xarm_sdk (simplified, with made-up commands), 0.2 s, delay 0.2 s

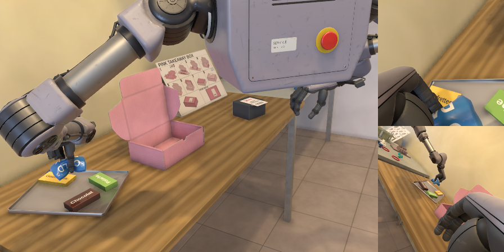R 290 -240 982, 6 34 -94, 16 93 34, 34, tips 15 22 125, 23 71 126, 5 71 125, -13 72 122, -33 72 109. L 378 534 878, 0 1 -100, -93 -38 0, 6, tips 14 -22 124, 20 -43 123, 5 -44 124, -12 -43 56, -28 -40 51. Base. Camera -679 341 1387, 91 -18 -37, -22 -97 -6
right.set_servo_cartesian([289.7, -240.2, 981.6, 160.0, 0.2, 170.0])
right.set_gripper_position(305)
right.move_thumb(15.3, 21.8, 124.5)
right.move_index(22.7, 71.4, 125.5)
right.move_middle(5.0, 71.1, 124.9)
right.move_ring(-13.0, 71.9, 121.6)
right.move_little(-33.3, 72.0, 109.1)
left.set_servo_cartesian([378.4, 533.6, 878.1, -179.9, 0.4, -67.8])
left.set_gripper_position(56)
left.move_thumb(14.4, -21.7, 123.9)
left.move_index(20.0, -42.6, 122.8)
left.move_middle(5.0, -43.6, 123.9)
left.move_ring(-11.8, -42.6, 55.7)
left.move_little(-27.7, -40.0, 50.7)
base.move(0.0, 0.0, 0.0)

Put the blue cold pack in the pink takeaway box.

right.set_gripper_position(307)
right.move_thumb(14.8, 21.2, 124.5)
right.move_index(22.4, 71.8, 125.7)
right.move_middle(5.0, 71.2, 125.0)
right.move_ring(-13.0, 72.1, 121.7)
right.move_little(-33.5, 72.5, 109.8)
left.set_servo_cartesian([397.0, 427.8, 890.4, -180.1, 0.2, -85.0])
left.set_gripper_position(0)
left.move_thumb(16.6, -39.0, 120.2)
left.move_index(19.9, -37.9, 121.1)
left.move_middle(5.0, -38.7, 120.5)
left.move_ring(-11.6, -42.5, 55.9)
left.move_little(-27.5, -40.0, 50.6)
base.move(0.0, 0.1, 0.0)
